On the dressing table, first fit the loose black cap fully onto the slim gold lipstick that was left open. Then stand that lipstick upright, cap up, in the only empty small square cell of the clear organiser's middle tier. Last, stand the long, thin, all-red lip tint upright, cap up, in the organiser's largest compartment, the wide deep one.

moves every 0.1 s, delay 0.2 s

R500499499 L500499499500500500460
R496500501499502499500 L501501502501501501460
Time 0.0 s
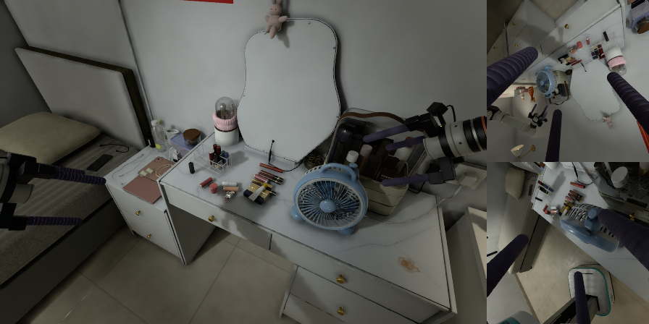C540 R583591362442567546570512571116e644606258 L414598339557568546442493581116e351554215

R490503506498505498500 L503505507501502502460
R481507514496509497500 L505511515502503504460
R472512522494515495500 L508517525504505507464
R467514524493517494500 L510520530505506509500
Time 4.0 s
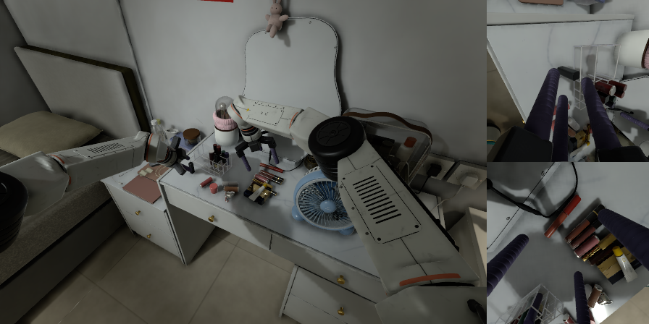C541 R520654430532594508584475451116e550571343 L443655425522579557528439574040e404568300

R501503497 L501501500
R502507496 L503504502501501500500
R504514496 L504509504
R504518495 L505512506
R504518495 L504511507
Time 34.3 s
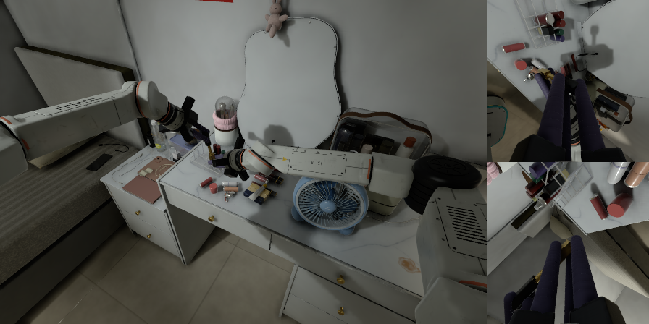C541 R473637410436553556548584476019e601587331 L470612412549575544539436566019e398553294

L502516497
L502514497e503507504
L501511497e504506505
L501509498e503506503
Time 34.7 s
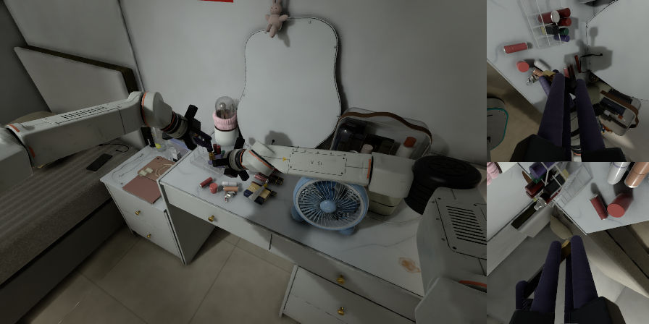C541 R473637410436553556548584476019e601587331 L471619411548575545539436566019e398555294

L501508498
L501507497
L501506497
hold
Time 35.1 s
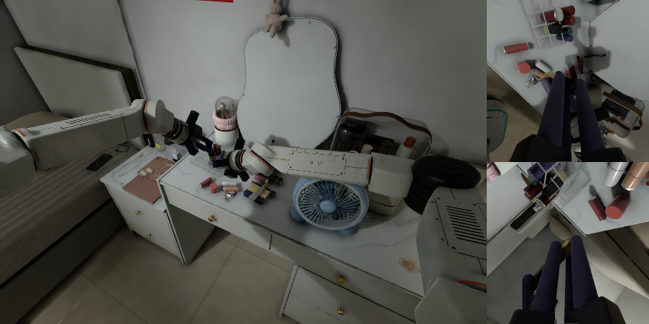C541 R473638410437554555549583475019e601587331 L471623411548575545539435565019e398556295

hold
L501506498
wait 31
L500503498
L500501498
L500499498
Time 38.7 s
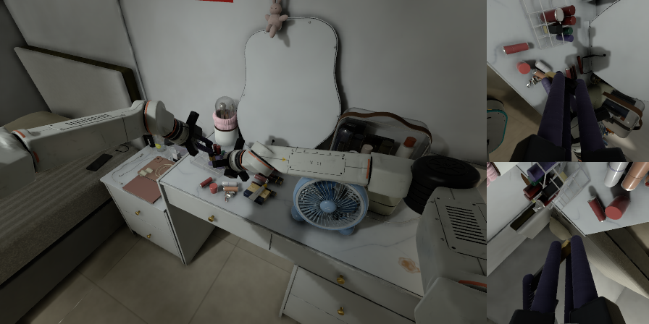C541 R473638410437554555549583475019e601587331 L471623411549575546539435565019e398556295

L500499498
L500500498
hold
hold
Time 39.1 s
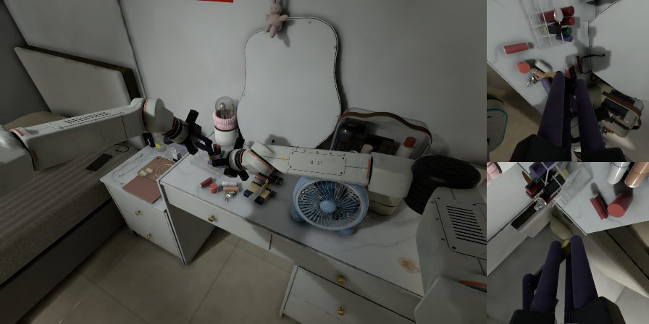C541 R473637410436553556548584475019e601587331 L471622411548575545539435566019e398555294

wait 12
R500498498501500500517 L500500498
hold
hold
R500499499500500500500
hold
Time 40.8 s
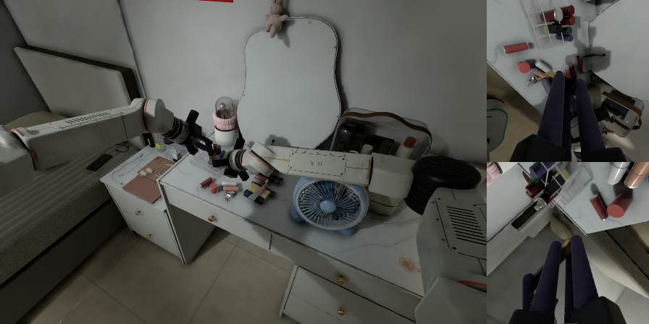C541 R473636410436553556548584476035e601587331 L471622411548575545539435566019e398555295

hold
R499500498
hold
hold
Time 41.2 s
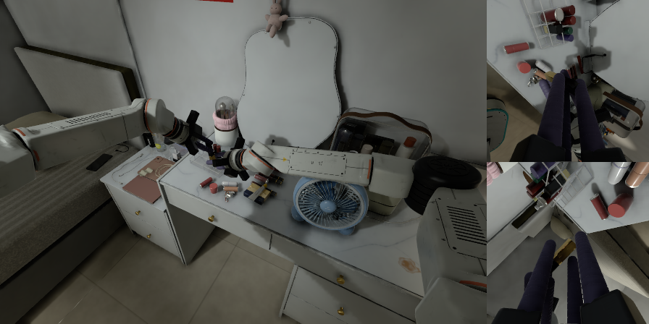C541 R473636410436553556548584476036e601587331 L471622411548575545539436566019e398555295

R500498498
R503496496 L499498499
R507494493 L499497499
R515492491499500498500 L500496498
R522493493497500496500 L500495498
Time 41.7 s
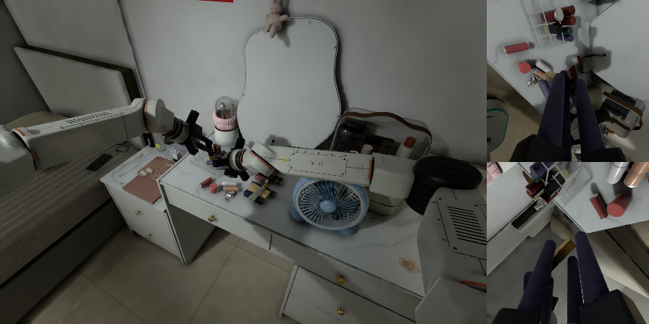C541 R474636409436553556548584476036e603586330 L471622411548575545539436566019e399555295

R529502501494499492500 L500494499
R535511509492498488500e503484499 L500495501
R540516515490499485500e497485503 L502498507501498502500
R543520518488499482500 L505503517502496504500
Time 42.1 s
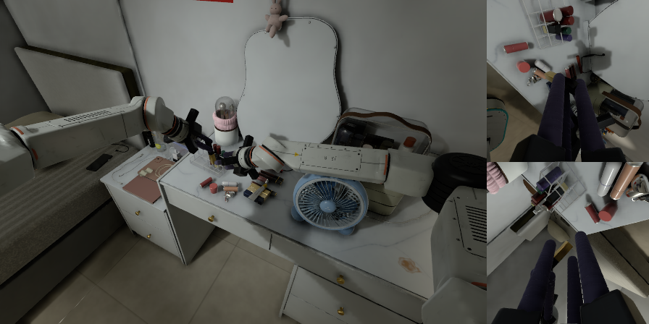C541 R485636409441562552556578471036e608580328 L471620412548575545539436566019e399555295

R546521520487498481500 L508506526503495506500
R550522521486498480500 L510513535504493509500
R551521520486498479500 L511517537505493509500
R549520520487498479500 L508519527504495506500
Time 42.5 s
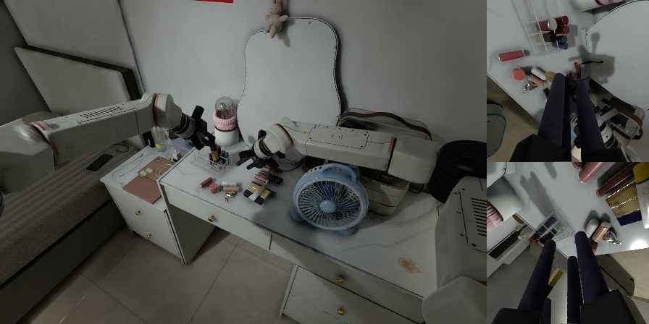C541 R502644416456581540572558462036e606575329 L473622419542577548540436566019e407555299

R546519519487499480500 L504519516503496504500
R541515517489499482500 L501518509
R538513515490499484500 L501517504
R532511511492499486500 L501514502
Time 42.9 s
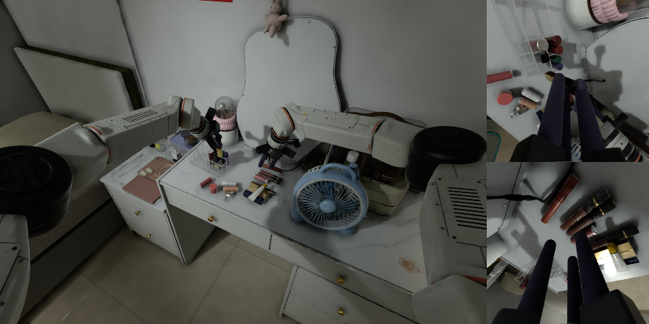C541 R524654425482596520586526455036e593571335 L477631431530578555541438566019e423562305

R522508508495499490500 L500509501
R513504504498500493500 L501504499
hold
R500498498500500499500
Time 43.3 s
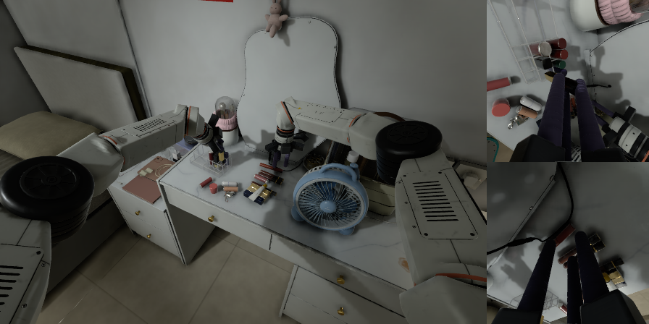C541 R538659431500600507589504455036e581572339 L478637434530578555541437566019e427568306

hold
R500499499 L499499498
hold
hold
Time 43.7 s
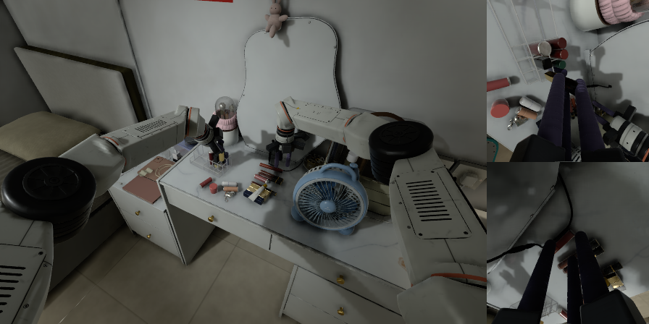C541 R539659432502600506589501455036e579572340 L478638434529578555541437566019e427568306

hold
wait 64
R500499498 L499499498
R500502498 L499503498
R500506498499500500500 L499508497500501499500
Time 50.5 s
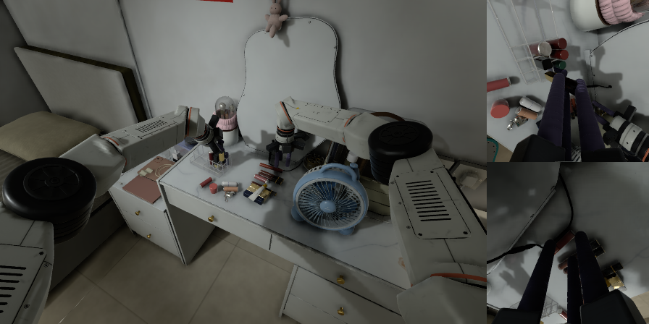C541 R540660432502600506589501455036e579572340 L478638434530578555541437566019e427568306

R500512498498500501500 L499514497
R499516498497500501500 L499517498
R499515498498500501500 L500516498
R499512498499500501500 L500514498
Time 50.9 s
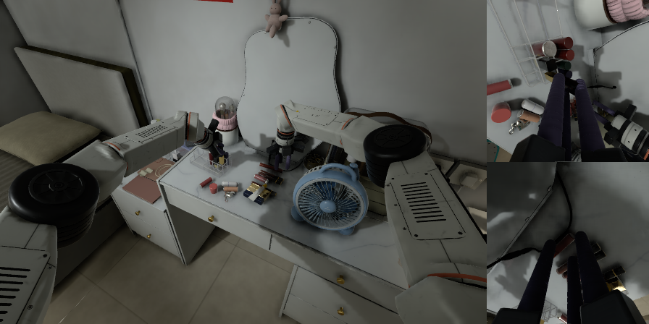C541 R540665432502600503589500455036e576576341 L478644434531578555541437566019e428573307

R500508498 L499510497
R500505498 L499507497
R500503498 L499503498
R499501498 L500501498
